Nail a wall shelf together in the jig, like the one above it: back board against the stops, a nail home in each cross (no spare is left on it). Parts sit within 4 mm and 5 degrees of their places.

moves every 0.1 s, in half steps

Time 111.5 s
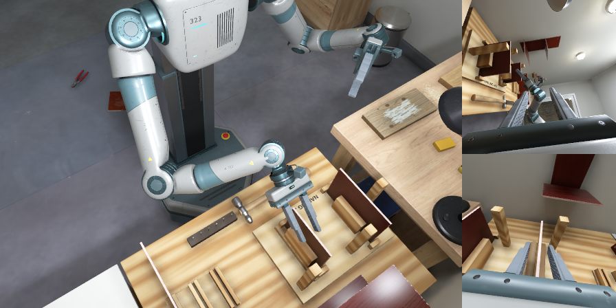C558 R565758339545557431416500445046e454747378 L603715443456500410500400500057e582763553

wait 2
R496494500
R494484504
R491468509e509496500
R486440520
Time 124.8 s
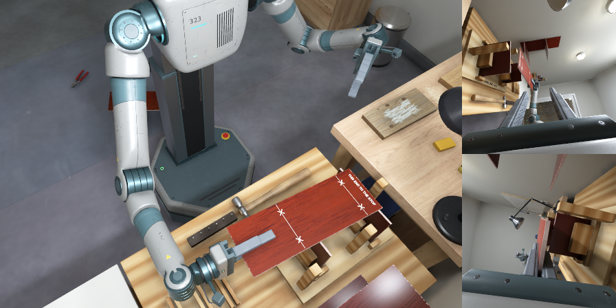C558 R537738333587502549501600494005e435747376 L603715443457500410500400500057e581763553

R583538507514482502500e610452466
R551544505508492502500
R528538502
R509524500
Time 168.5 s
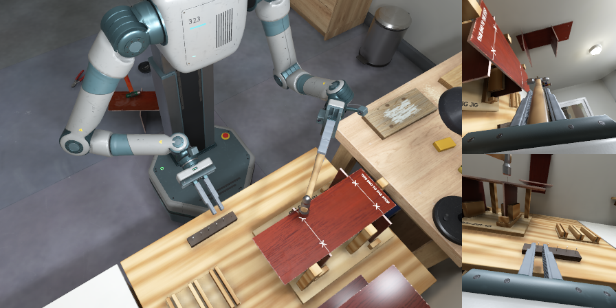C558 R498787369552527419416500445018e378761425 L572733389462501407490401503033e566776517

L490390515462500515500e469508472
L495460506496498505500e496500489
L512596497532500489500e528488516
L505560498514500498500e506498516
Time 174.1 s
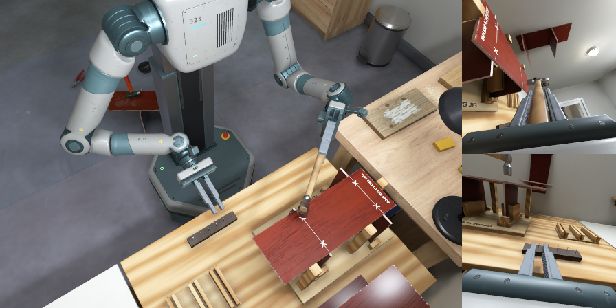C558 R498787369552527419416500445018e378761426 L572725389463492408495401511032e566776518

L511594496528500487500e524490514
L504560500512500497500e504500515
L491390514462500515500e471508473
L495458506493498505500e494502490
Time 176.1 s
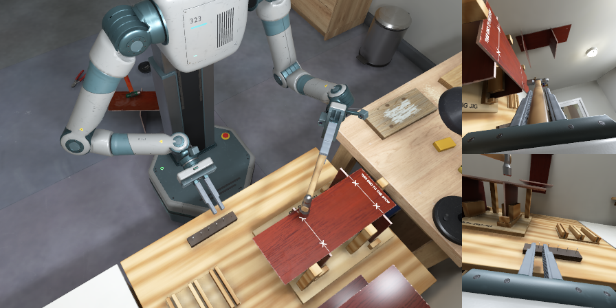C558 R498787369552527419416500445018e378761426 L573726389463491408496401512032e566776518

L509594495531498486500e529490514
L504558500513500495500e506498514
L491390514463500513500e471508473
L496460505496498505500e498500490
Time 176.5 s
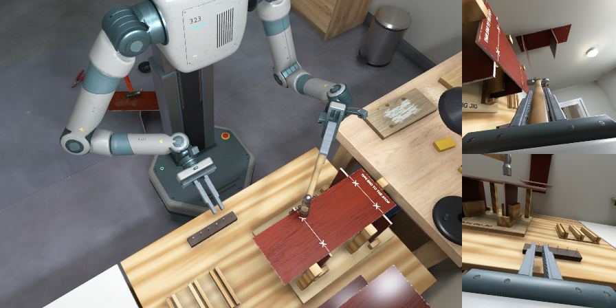C558 R498787370552527419416500445018e378762426 L573732389463495407495400508032e566776519

L511596496531500486500e529488514
L504560500515500496500e506498514
L491390514464500514500e469508472
L496460505496498505500e498500490
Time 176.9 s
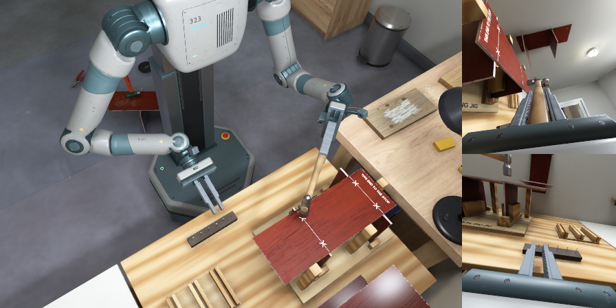C558 R498787370552527419416500445018e378762426 L573726389463492407495401511032e566776519

L511596496531500486500e528488516
L504560500512500497500e504498515
L491390514464500516500e468510474
L496462505496498505500e496502489
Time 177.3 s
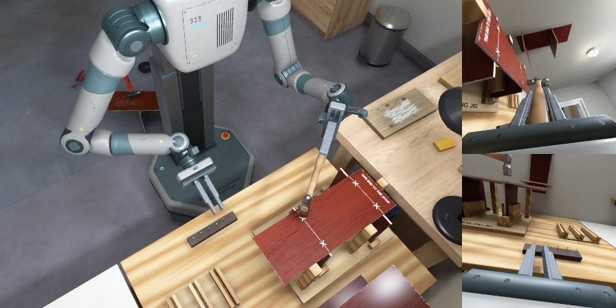C558 R498787370552527419416500445018e378761426 L573732389463495407494400507032e566776519

L512596494531500486500e528490516
L504560500512500497500e506498516
L490390515464500516500e467510475
L495462506496498505500e495502491
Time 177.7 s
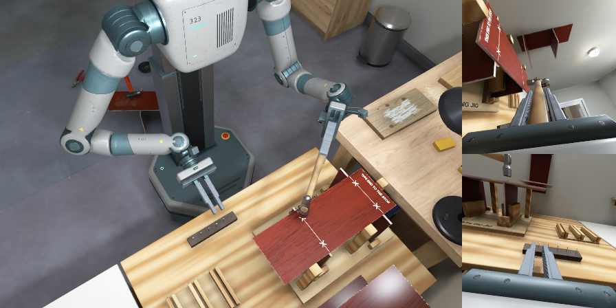C558 R498787370552527419416500445018e378761426 L573732389463496407494400506032e567776519

L511594496528500487500e526490515
L505560498512500497500e503500517
L491390514464500516500e468510474
L497460505494498504500e494502490
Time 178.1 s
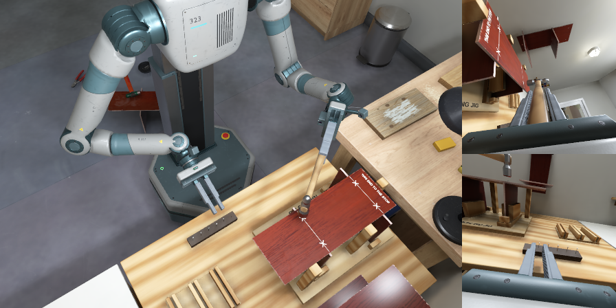C558 R498787369552527419416500445018e378762426 L573726389463493407495401510032e567776519

L511596496528500487500e523490516
L504560500512500497500e503500517
L491390514464500516500e469510476
L496460505493498505500e495502491
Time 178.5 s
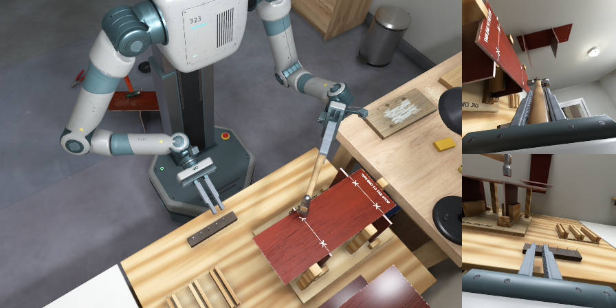C558 R498787370552527419416500445018e378762426 L573726389463492407495401510032e567776519

L512596494528500487500e523490516
L504562500512500497500e501500516
L490364517456500519500e461512466
L481302522448498524500e459512447
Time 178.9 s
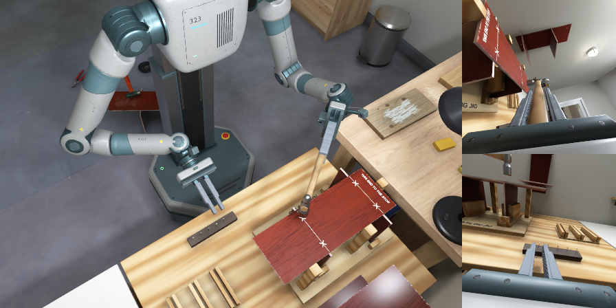C558 R498787370552527419416500445018e378761426 L573731389463495407494400507032e567776519

L485336517454498518500e469508454
L493444510480500510500e477506482
L500484504e487504494
Le491502496
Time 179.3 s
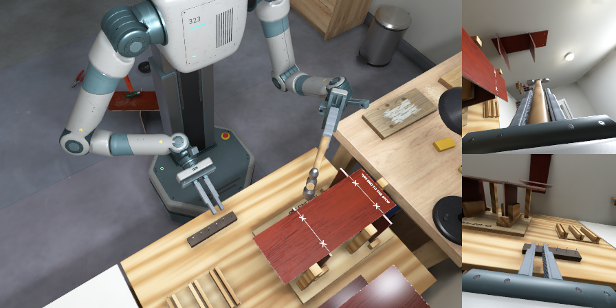C558 R498787369552527419416500445018e378761426 L571711391464476410501403525032e564776514

hold
L499496502
L503500499
L511586490519500493500e509498522
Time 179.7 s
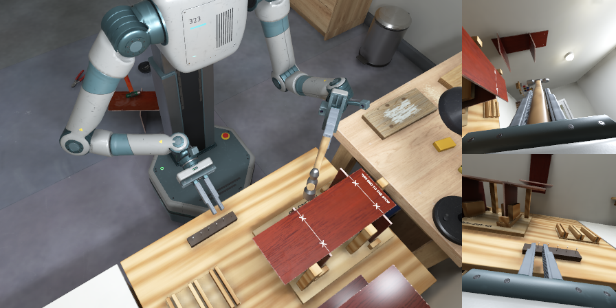C558 R498787369552527419416500445018e378761426 L572712391464476410501403525032e564776514

L525734481563500475500e541488553
L522708486557500479500
L501484507491500505500e490502497
L492404512472500513500e476508482
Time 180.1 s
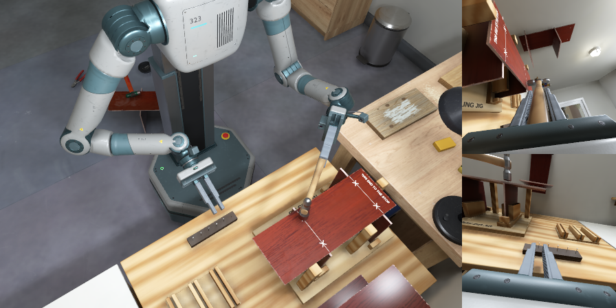C558 R498787370552527419416500445018e378761426 L574732389463494407496400508032e567776520

L501542498520498490500e522492506
L508604497528500489500e518494522
L497460507483500507500e483506490
L492402512471500515500e476508480
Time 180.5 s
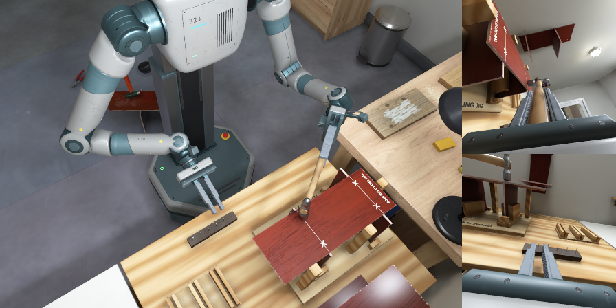C558 R498787370552527419416500445018e378761426 L574732389463495407495400508032e567776520

L503542499520500492500e522492504
L508606497528500489500e516492523
L497460507483500507500e483506490
L492402512471498515500e475508479
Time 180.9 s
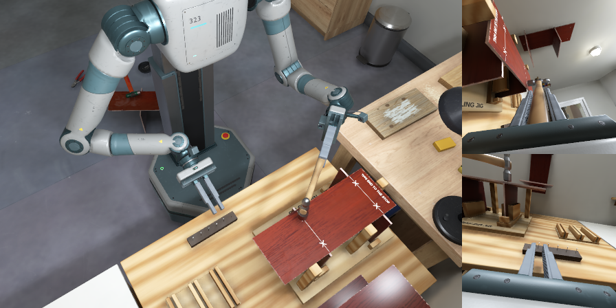C558 R498787370552527419416500445018e378761426 L574732389463494407495400508032e567775520

L504542497520498492500e521492503
L511606496528500489500e516492523
L498460508485500508500e483504490
L494402513471500515500e475508479
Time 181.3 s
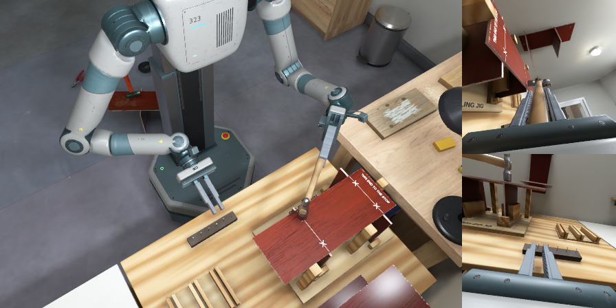C558 R498787369552527419416500445018e378761426 L574736388462497407493400506032e567775520

L504542497519498493500e521494503
L509606495527500491500e516494523
L497460507483500507500e483506490
L492402512471500515500e475508479
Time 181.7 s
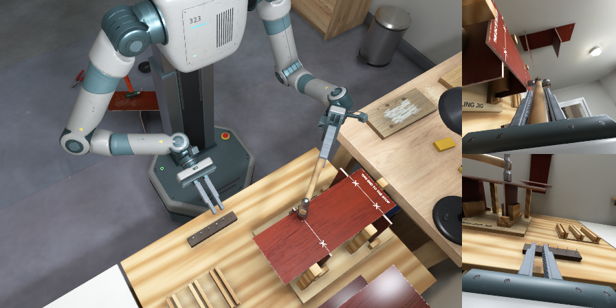C558 R498787370552527419416500445018e378761426 L574732389463494407495400508032e568775520

L503542499520498492500e521492503
L510606498528500489500e516494523
L497460507485500508500e483506490
L492400512471500515500e475508479
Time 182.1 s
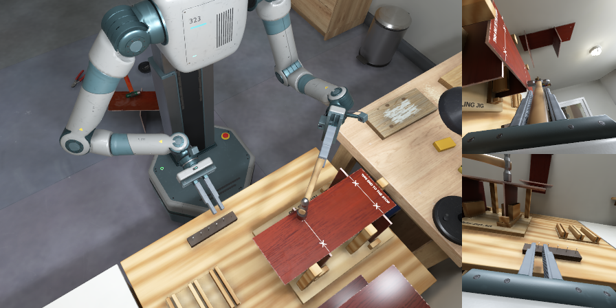C558 R498787370552527419416500445018e378761426 L574732389463494407494400508032e568775520

L504540497519498493500e521492503
L511606496528500489500e517494524
L497460507485500508500e482506491
L486316520446500525500e456514452
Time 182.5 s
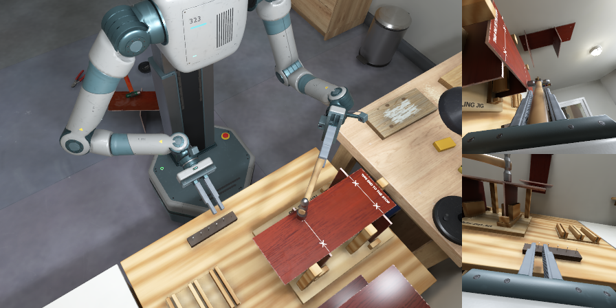C558 R498787369552527419416500445018e378761426 L574736388462497407493400506032e568775520

L482308518450498520500e467510449
L491398514e472508471
Le483506490
hold
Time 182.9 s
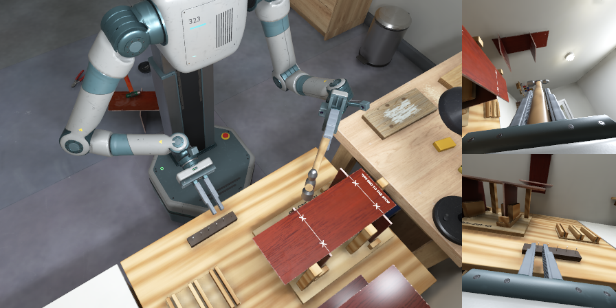C558 R498787369552527419416500445018e378761426 L572713390464476410501403525032e565776514

hold
L504496502496500505500
L507496499495502506500
L510496498497502507500
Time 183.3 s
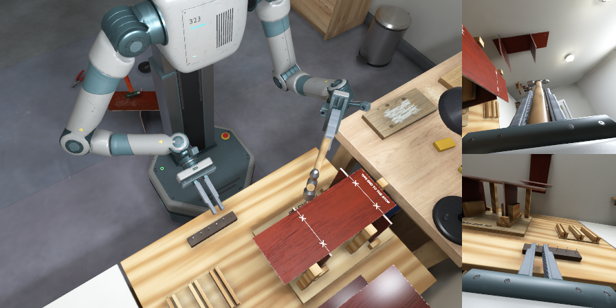C558 R498787369552527419416500445018e378761426 L573713390464476410502403525032e565776514

L512520494505502504500
L516650485543500485500e531490537
L519752485569500471500e546484557
L508612497528500489500e516494527
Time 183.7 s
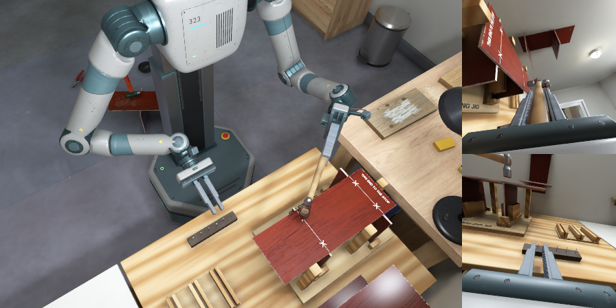C558 R498787369552527419416500445018e378761426 L576737387463501407493400501033e570774519

L494400513466500515500e475508474
L494458504493498505500e498500490
L504592495529500485500e526488515
L502560501513502495500e505498513
